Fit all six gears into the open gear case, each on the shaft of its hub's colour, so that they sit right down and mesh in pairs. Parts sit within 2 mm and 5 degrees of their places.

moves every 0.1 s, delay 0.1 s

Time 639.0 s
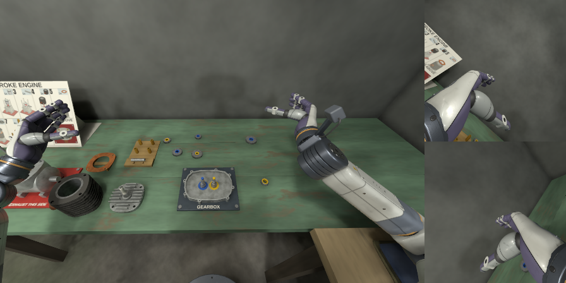C545 R554564361445504583583494556096t515488623i521606624m504606625r487607622l472604602e622599266 L399563337577489563563531428096t515512623i521394624m504394625r487393622l472396602e393621222

hold
B500505500
B500518500
B500534500
B500546500
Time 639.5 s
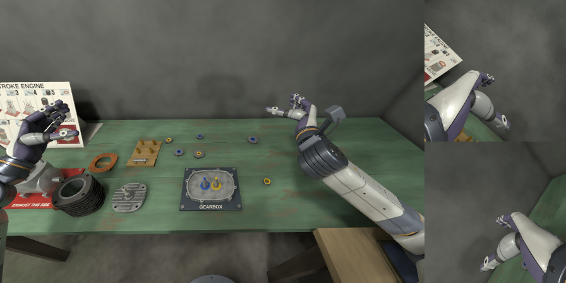C545 R554564361444504583583495556096t515488623i521606624m504606625r487607622l472604602e622599266 L398563337577489563562531428096t515512623i521394624m504394625r487393622l472396602e393621222

B500549500
B500542500
B500528500
hold
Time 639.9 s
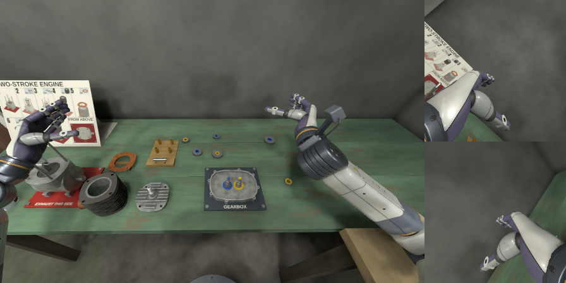C545 R555564361445504583583494555096t515488623i521606624m504606625r487607622l472604602e625599266 L399564338577489562563530428096t515512623i521394624m504394625r487393622l472396602e396621222

hold
B500500500
hold
Ri501500500r500489501l500498501
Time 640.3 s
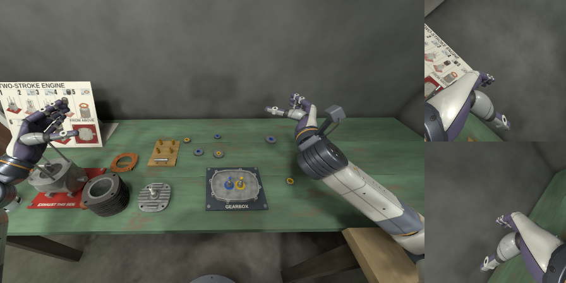C545 R554564361445504583583495556096t515488623i521606624m504606625r487607622l472604602e621599266 L398563337577489563562531428096t515512623i521394624m504394625r487393622l472396602e392621222

Ri502500500m501500500r500458494l502476507
Ri502500500m502500500r502437467l506446496
Rm502500500r503449447l507439468
Rr502477457l505461455
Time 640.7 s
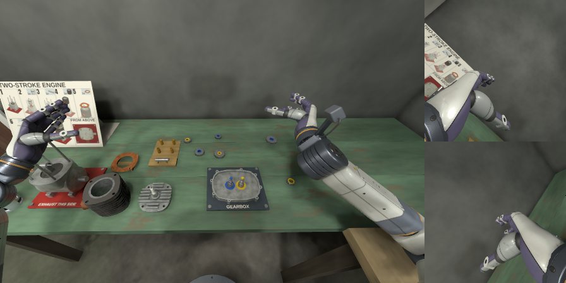C545 R554564361445504583583495556096t515488623i523605624m505606625r488550603l476563606e621599266 L398563337577489563562531428096t515512623i521394624m504394625r487393622l472396602e393621222

Rl501489465
Rr500500496l500501484
Rr500500498l500501494
R500501500500500499500r500501495l501500497
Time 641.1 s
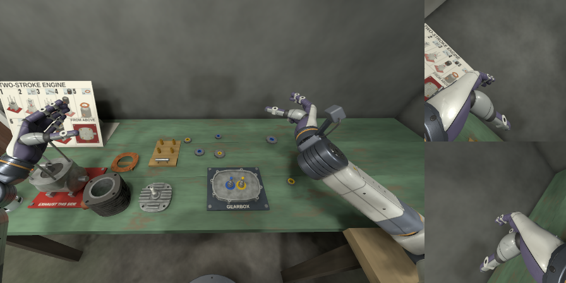C545 R554564361445504583583495556096t515488623i523606624m506606625r490540571l478539562e622599266 L399563337577489563563531428096t515512623i521394624m504394625r487393622l472396602e393621222

R499503500498499497500r500501496
R498507500496498492500r500500498
R497511499494496486500r500500499
R497517498491494480500e512484496
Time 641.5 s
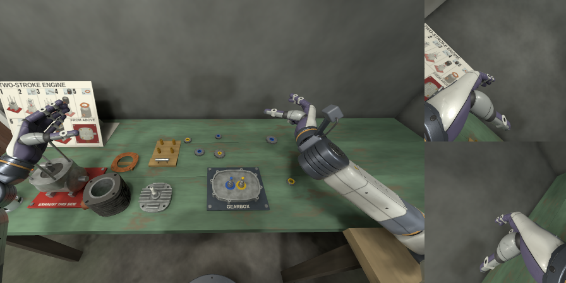C545 R554566361444511582581490557096t515488623i523606624m506606625r490540567l479539560e623598266 L399563337577489563563531428096t515512623i521394624m504394625r487393622l472396602e393621222

R498521496489492476500e515479494
R501526493487490472500e517474491
R504529489486489469500e519469489
R508532486485487466500e519466487
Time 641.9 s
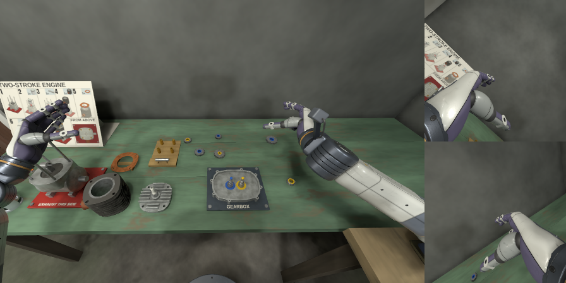C545 R553577359444543571568474569096t515488623i523606624m506606625r490540566l479539560e628590264 L399563337577489563563531428096t515512623i521394624m504394625r487393622l472396602e393621222

R512532483484485466500e519464485
R516531479484484466500
R520529476484484468500
R523526473485483470500
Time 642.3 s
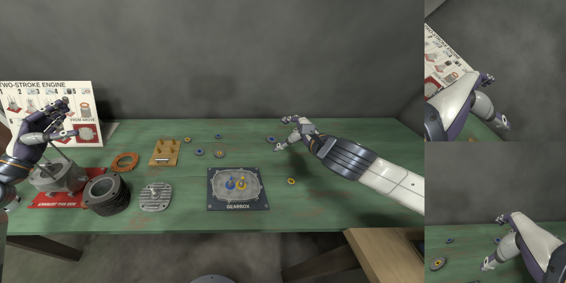C545 R559591350461578548537465586096t515488623i523606624m506606625r490540566l479539560e636576258 L399563337577489563563531428096t515512623i521394624m504394625r487393622l472396602e393621222

R524522472485483474500
R523519472486484477500
R521514475488486481500
R519511477490487484500
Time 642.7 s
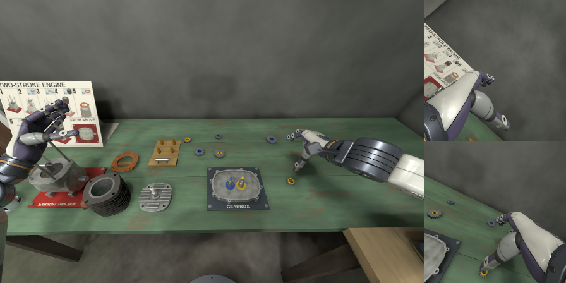C545 R570600339484596525505476597096t515488623i523606624m506606625r490540566l479539560e640562250 L399563337577489563563531428096t515512623i521394624m504394625r487393622l472396602e393621222

R517508480492489488500
R513505484494492491500
R509503489495495494500
R504502495497497497500
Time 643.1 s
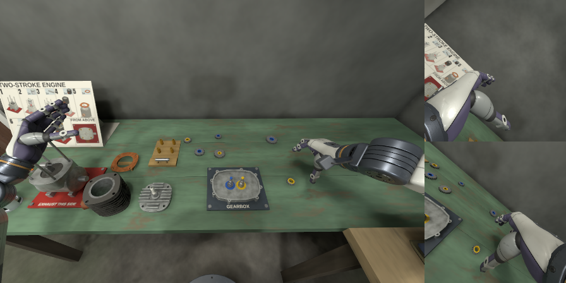C545 R576603331497599514489486598096t515488623i523606624m506606625r490540566l479539560e641553243 L399563337577489563563531428096t515512623i521394624m504394625r487393622l472396602e393621222

hold
hold
hold
R500506501t500509501i500487501m500491500
R500513502499500500500t500512501i500485501m500488500
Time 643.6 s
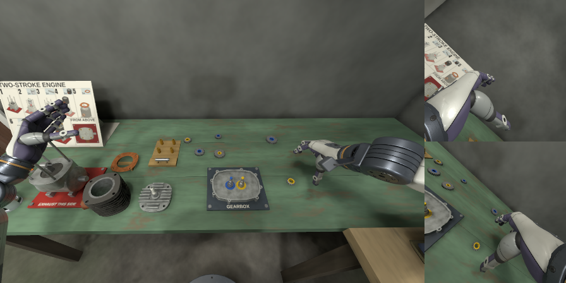C545 R577604330498599512487488598096t515488623i523605624m506606625r490540566l479539560e641552242 L399563337577489563563531428096t515512623i521394624m504394625r487393622l472396602e393621222

R500517503498500500500t500513501i501487500m500488500
R500517504498500500500t500512500i501489500m500488500
R500517503498500500500t500513500i500488500m500488500
R500516503498500500500t500512500i500488500m500488500
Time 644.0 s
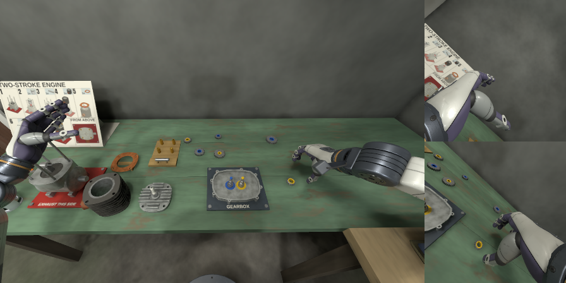C545 R577610331498600510487490599068t515505624i524586625m506590625r490540566l479539560e641555244 L399563337577489563563531428096t515512623i521394624m504394625r487393622l472396602e393620222

R500516503498500499500t500512500i500495500m500488500
R500517503498500499500t500504500i500495500m500495500
R500517503497500500500t500502500m500495500
R500516503t500498500i500499500m500499500
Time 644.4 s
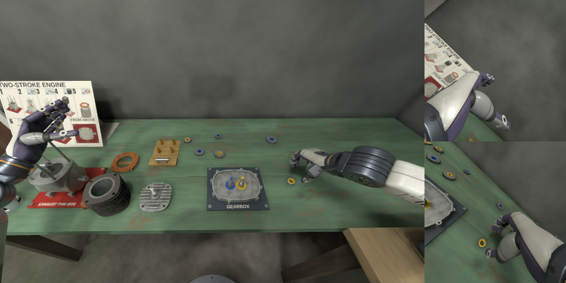C545 R577617332499600506487493599046t515516624i524577625m506578625r490540566l479539560e641560247 L399563337577489563563531428096t515512623i521394624m504394625r487393622l472396602e393620222

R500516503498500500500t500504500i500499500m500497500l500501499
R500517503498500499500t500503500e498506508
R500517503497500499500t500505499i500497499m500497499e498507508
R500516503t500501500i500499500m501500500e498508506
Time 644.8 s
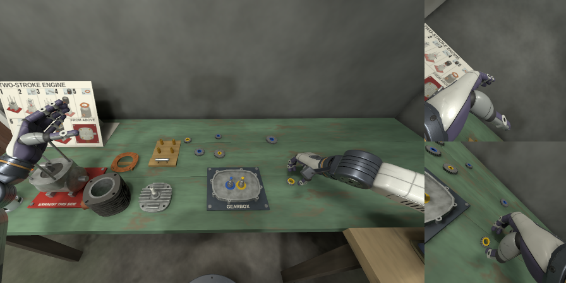C545 R577624333500600503486497599042t515518624i524575625m506575625r490540566l479539559e640563249 L399563337577489563563531428096t515512623i521394624m504394625r487393622l472396602e393621222

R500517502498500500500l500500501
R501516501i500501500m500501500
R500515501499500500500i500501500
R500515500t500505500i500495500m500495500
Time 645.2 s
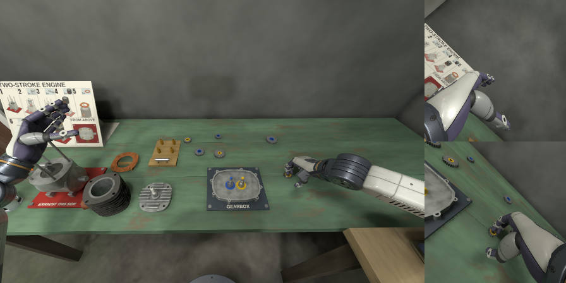C545 R577630334500600501486499599041t515519624i524574625m507575625r490540566l478539560e639567251 L399563337577489563563531428096t515512623i521394624m504394625r487393622l472396602e393620222

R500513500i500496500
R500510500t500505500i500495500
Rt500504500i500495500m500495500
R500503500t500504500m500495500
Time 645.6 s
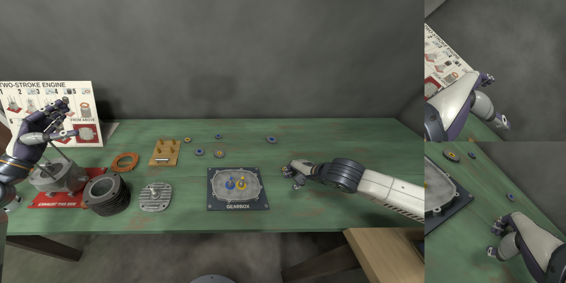C545 R577634334500600500486499599032t515523624i524570625m507570625r490540566l478539560e639569252 L399563337577489563563531428096t515512623i521394624m504394625r487393622l472396602e393621222

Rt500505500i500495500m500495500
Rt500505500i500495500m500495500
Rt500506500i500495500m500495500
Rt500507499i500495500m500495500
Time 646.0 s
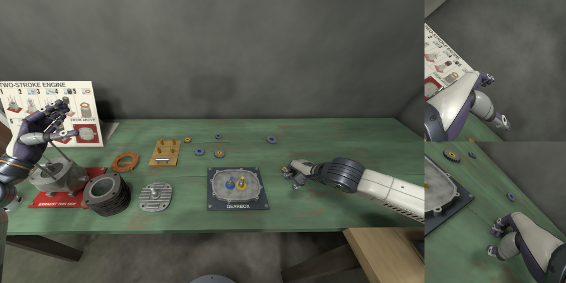C545 R577634334500600500486500599024t515524625i524563625m507564625r490540566l478539560e639569252 L399563338577489563563531428096t515512623i521394624m504394625r487393622l472396602e393621222

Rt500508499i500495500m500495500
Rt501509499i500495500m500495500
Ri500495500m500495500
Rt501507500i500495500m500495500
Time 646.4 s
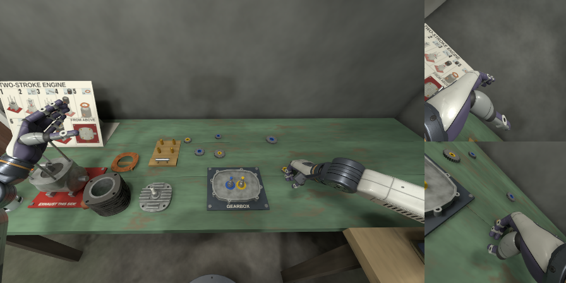C545 R577634334500600500486500599014t515528625i524557626m507557625r490540566l478539560e639569252 L399563338577489563563531428096t515512623i521394624m504394625r487393622l472396602e393621222

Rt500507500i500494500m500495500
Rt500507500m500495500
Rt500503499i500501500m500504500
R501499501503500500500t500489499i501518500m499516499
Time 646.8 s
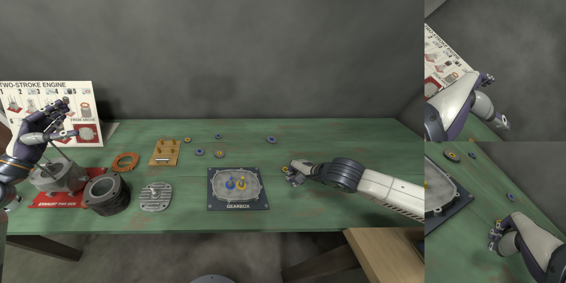C545 R577634334500600500486500599004t515533625i524551626m507551626r490540566l478539560e639569252 L399563338577489563563531428096t515512623i521394624m504394625r487393622l472396602e393621222

R501493500506500501500t501482498i501523500m500522500
R501485499511499501500t500482499i500518500m500518500
R501481499515499502500t500493499i499509499
R500480499518499502500t500500501m500503500
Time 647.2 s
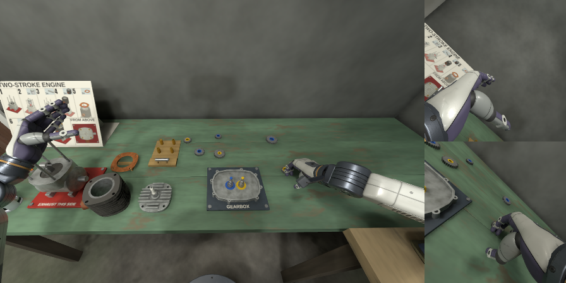C545 R578630334499599510486490598042t515516624i524573626m507573625r490540566l478539560e640566249 L399563337577489563563531428096t515512623i521394624m504394625r487393622l472396602e393620222

R500481500518499503500t500503501
R500482503518498503500
R501483505517498503500
R500487508515499502500
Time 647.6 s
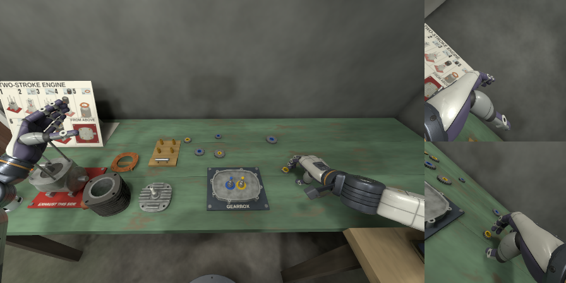C545 R578623336495594534485465593042t515518625i524575625m507575625r490540566l478539560e641558244 L399563337577489563563531428096t515512623i521394624m504394625r487393622l472396602e393620222

R500491510511499502500
R500496508506499501500
hold
R500500501
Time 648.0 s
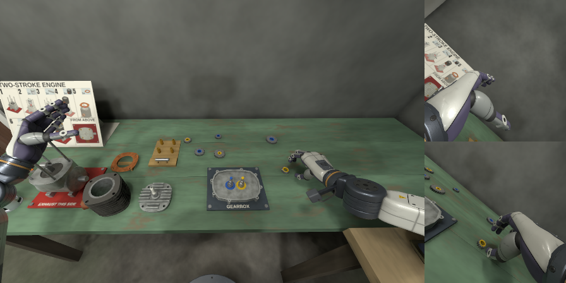C545 R577619339492588546484453587041t515519625i524575625m507575625r490540566l478539560e641556243 L399563337577489563563531428096t515512623i521394624m504394625r487393622l472396602e393620222

hold
hold
R500504506496501499500
R499508511491501499500
R499511515485500498500
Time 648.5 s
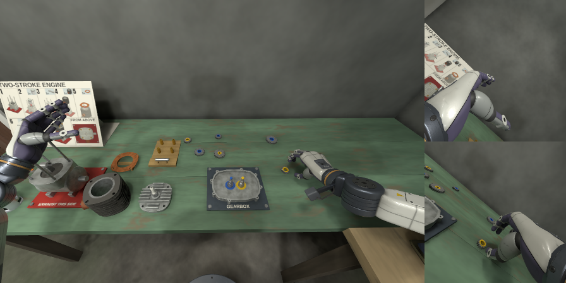C545 R578620341493590543485456589041t515519625i524575625m507575625r490540566l478539560e641558244 L399563338577489563563531428096t515512623i521394624m504394625r487393622l472396602e393620222

R498512515482500497500
R497512514480500497500
R497513512480500497500
R497513510482499497500
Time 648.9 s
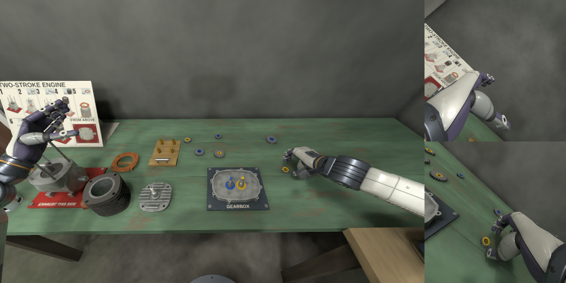C545 R577625345496598520484480597041t515519625i524575625m507575625r490540566l478539560e639567251 L399563337577489563563531428096t515512623i521394624m504394625r487393622l472396602e393620222

R497514508485499498500
R498515505490500498500
R500515502495500499500t500506500i500496501m500495500
R500513501
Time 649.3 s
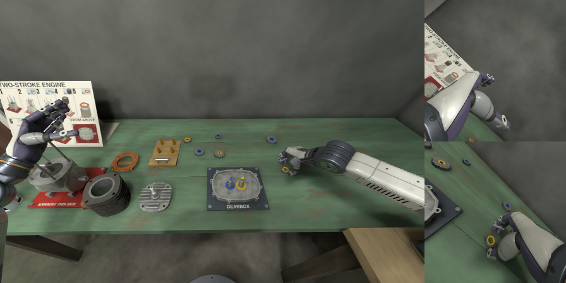C545 R576631347500600502483498599041t515519625i524575625m507575625r490540566l478539560e636574260 L399563337577489563563531428096t515512623i521394624m504394625r487393622l472396602e393620222

R500510500t500506500i500495500m500495500
R500506500t500505500i500493500m500495500
Rt500505500i500494500m500495500
Rt500500499i500494500m500500499
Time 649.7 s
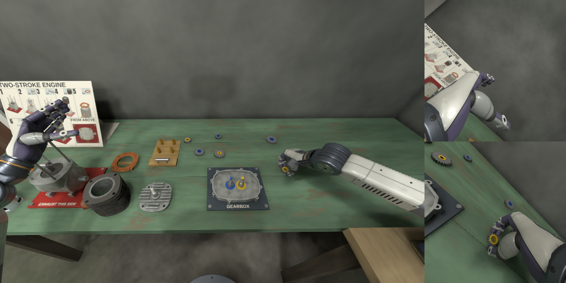C545 R576634348500600501483499598029t515524625i524568626m506569626r490540566l478539560e635576261 L399563338577489563563531428096t515512623i521394624m504394625r487393622l472396602e393621222

Rt500505499i500498499m500498499
Rt501511497i499496498m500496498r500500498l501500498
Rt501517496i499494498m500493498r500500497
Rl501500497
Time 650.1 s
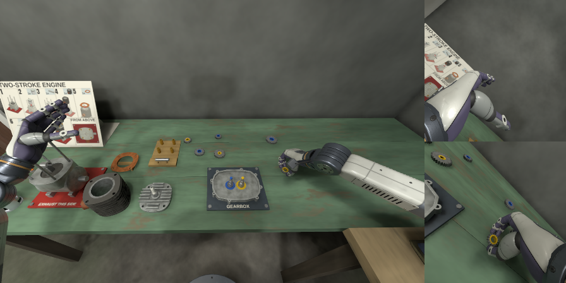C545 R576634348500600501483499598027t515525624i524566625m507568625r490540565l479540559e635576261 L399563338577489563563531428096t515512623i521394624m504394625r487393622l472396602e393621222

Rr500500497
Rm499493498r500500497l501500498
R500497500l500500498
R500487500r500500497l500500498
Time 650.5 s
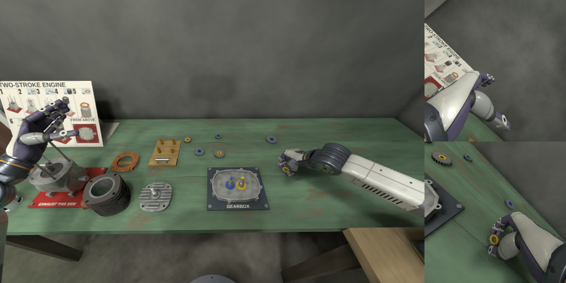C545 R576634348500600501483499598025t515526624i524565625m506567625r490540561l479540556e635576261 L399563337577489563563531428096t515512623i521394624m504394625r487393622l472396602e393621222

R493474497503500500500
R481464491508499501500r500501497l500501498
R469465486514499502500
R461472482518499503500
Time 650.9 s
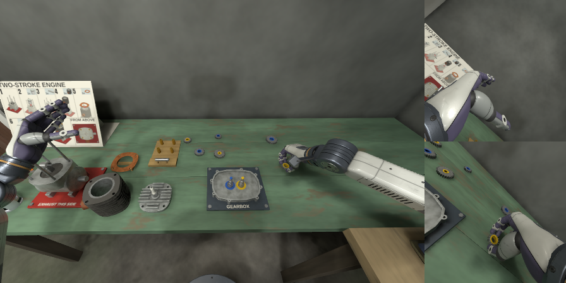C545 R571624346499600508482492598025t515527624i524566625m506568625r490541559l478540554e636574260 L399563337577489563563531428096t515512623i521394624m504394625r487393622l472396602e393620222

R456480481515499503500r500501498l500501498
R453484481508498502500e490519515
R453487484499498501500e481523531
R454490486491498499500r500501499e473524544
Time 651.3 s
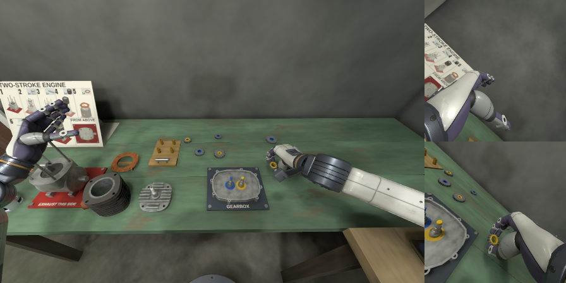C545 R554616339495597524481475595025t515527624i524566625m506568625r490542556l478541551e634578261 L399563337577489563563531428096t515512623i521394624m504394625r487393622l472396602e393621222

R454493486485498497500e465525553
R452496485483498496500e456522558
R454498485486499497500
R463501487492499498500
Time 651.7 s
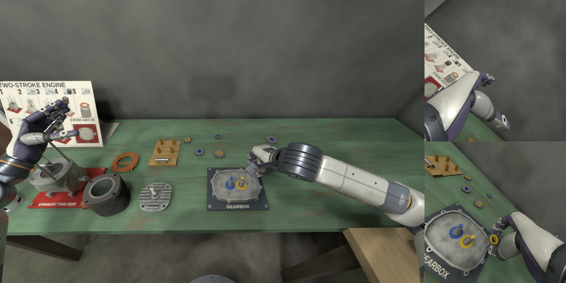C545 R535613332498600506478494597025t515527624i524566625m506568625r490542556l478541551e621587280 L399563337577489563563531428096t515512623i521394624m504394625r487393622l472396602e393621222

R477502491496499499500
R490501496
hold
R500500500
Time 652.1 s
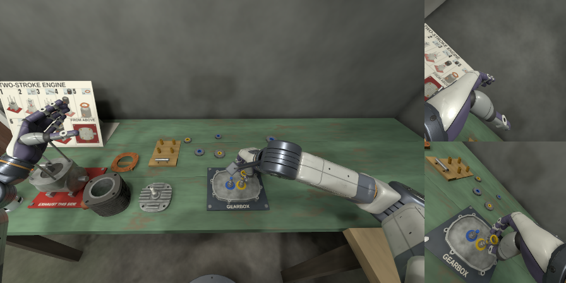C545 R527614329500600500477500597025t515527624i524566625m506568625r490542556l478541551e611592290 L399563337577489563563531428096t515512623i521394624m504394625r487393622l472396602e393621222

hold
R500501500
R499505499
R499509499
R499509499
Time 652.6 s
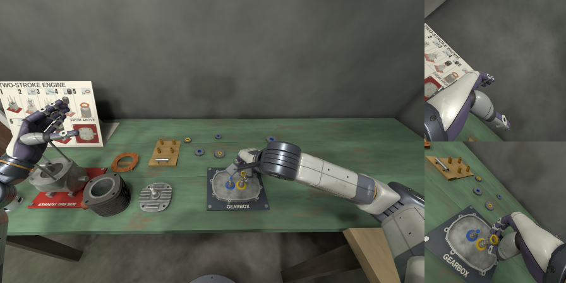C545 R527615328500600500477500597025t515527624i524566625m506568625r490542556l478541551e611592290 L399563337577489563563531428096t515512623i521394624m504394625r487393622l472396602e393621222

R500508500
R500507500
R500507500
R500508500
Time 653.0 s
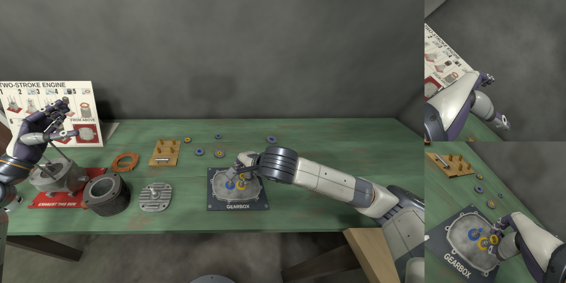C545 R526618328500600500477500597025t515527624i524566625m506568625r490542556l478541551e611593288 L399563337577489563563531428096t515512623i521394624m504394625r487393622l472396602e393621222

R500510500
R500511500
R500512500
R500513499
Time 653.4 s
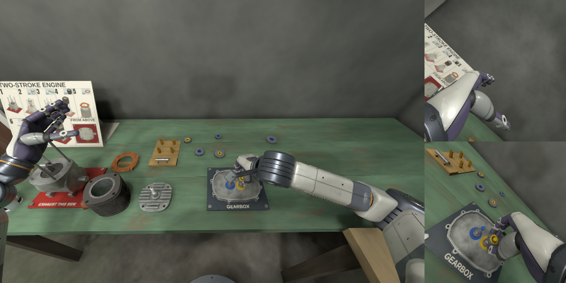C545 R526622328500600500477500597025t515527624i524566625m506568625r490542556l478541551e611595287 L399563337577489563563531428096t515512623i521394624m504394625r487393622l472396602e393621222

R500512500
R500510500
R500508500
R500506500
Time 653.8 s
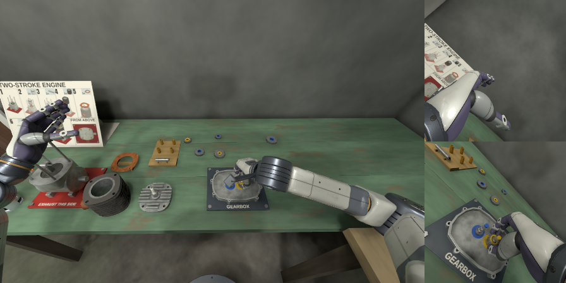C545 R526627328500600500477500597025t515527624i524566625m506568625r490542556l478541551e612597285 L399563337577489563563531428096t515512623i521394624m504394625r487393622l472396602e393621222

R500504500t502513497i498494498m500492497r499501500
hold
hold
hold
